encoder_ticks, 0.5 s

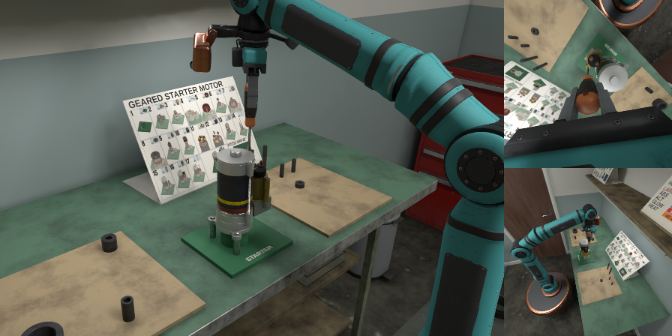R joints 7 -3 77 0 106 -49, 590 -63 345, 0 0 -100, -67 75 0, 31. Base. Camera 8 739 654, 52 -73 -44, -80 -59 4
2126,2015,2922,2049,3251,1495,31,0,0,2048

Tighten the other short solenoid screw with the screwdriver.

2127,2017,2920,2050,3252,739,22,0,0,2048
